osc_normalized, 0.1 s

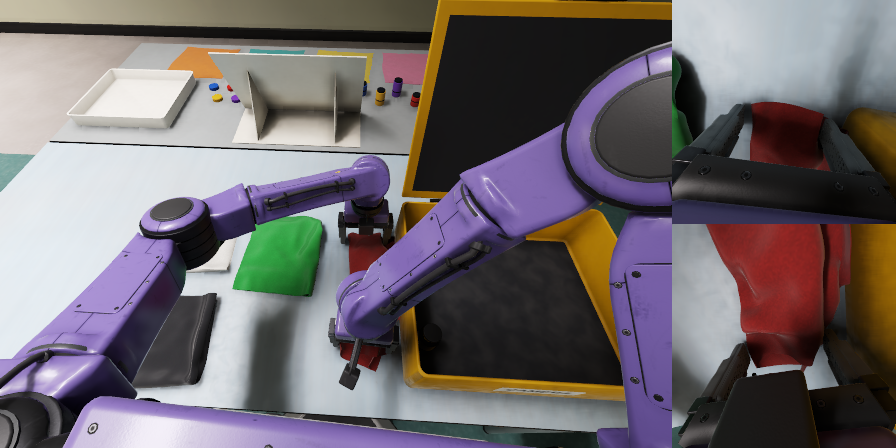R 281 -30 22, 0 -4 -100, -3 -100 4, 94. L 532 -22 19, 0 -3 -100, 5 -100 3, 94. Base. Head 6 54. Camera 122 7 642, 58 6 -81, 10 -100 0

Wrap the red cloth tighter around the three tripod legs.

[0.000, 0.000, 0.000, 0.000, 0.000, 0.000, -1.00, 0.000, 0.000, 0.000, 0.000, 0.000, 0.000, -1.00, 0.000, 0.000, 0.000, 0.000, 0.000]
